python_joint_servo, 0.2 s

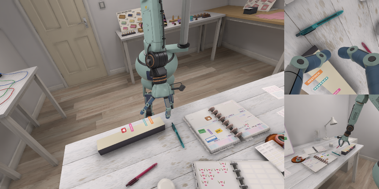R joints -2 29 123 -42 -6 84, 494 36 870, 43 9 -90, 72 -64 28, 80, tips 0 -10 148, 18 10 147, -98 57 127. Torso joints 280. Base. Camera 942 23 1353, -78 -14 -62, -6 99 -14
arm.servo_j([-0.033, 0.500, 2.142, -0.740, -0.107, 1.464])
arm.gripper.move(0.080)
arm.move_thumb(0.000, -0.010, 0.148)
arm.move_index(0.018, 0.010, 0.147)
arm.move_middle(-0.098, 0.057, 0.127)
torso.move(0.280)
base.move(0.000, 0.000, 0.000)

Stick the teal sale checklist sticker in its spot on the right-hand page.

arm.servo_j([0.145, 0.501, 2.259, -0.772, -0.357, 1.140])
arm.move_index(0.018, 0.010, 0.146)
